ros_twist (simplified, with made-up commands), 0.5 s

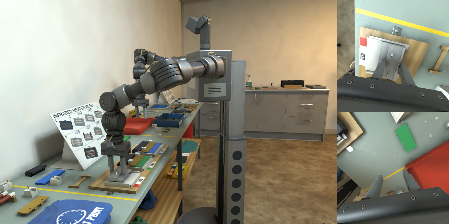R 442 -157 147, 0 0 -100, 77 -64 0, 55. L 539 466 55, 0 0 -100, 94 -34 0, 37. Base. Camera 420 1377 461, -10 -98 -18, -99 11 -2

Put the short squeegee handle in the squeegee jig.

right_twist: {linear: {x: 0.000, y: 0.000, z: 0.000}, angular: {x: 0.00, y: 0.00, z: 0.00}}
right_gripper: {position: 0.055}
left_twist: {linear: {x: 0.001, y: 0.000, z: -0.018}, angular: {x: 0.00, y: 0.00, z: 0.00}}
left_gripper: {position: 0.028}
cmd_vel: {linear: {x: 0.000, y: 0.000}, angular: {z: 0.000}}
